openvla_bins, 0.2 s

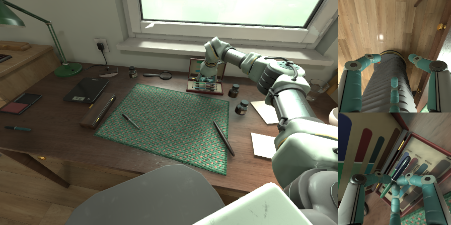R 210 -190 821, 8 32 94, -16 94 -31, 8, tips 0 -16 132, 10 7 131, -6 6 131. L -490 213 280, 0 70 72, -38 -66 64, 71, tips 0 44 147, 37 -22 147, -37 -22 147. Base. Head -23 46. Camera 1251, 0 -69 -72

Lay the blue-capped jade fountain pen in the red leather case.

130 133 141 128 127 129 0 128 128 128 128 128 128 128 128 128 128 128 128 128 128 128 128 128 128 128 128 128 128 128 128 128 128 128 128 128 128
